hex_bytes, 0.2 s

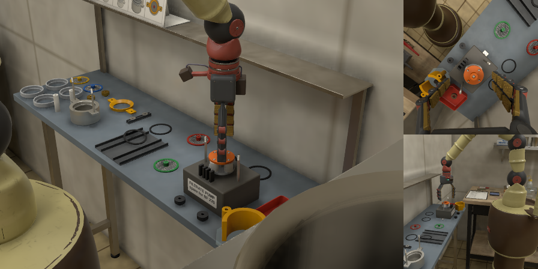R 46 600 1063, 0 100 0, 7 0 100, 108. Camera 748, 0 48 88, 100 0 0

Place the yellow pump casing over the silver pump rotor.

7826607447FB7FA7CB2F2
